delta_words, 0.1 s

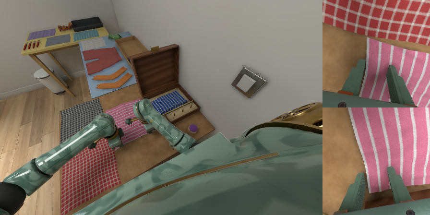R -75 595 261, 0 100 0, -47 0 88, 37. L -226 593 185, 0 100 1, -45 0 89, 37. Base. Camera 619, 0 82 57, 100 0 0

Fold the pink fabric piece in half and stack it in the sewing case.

R left 4 up 16 away 7 tipaway 0 L left 4 up 16 away 8 tipaway 0
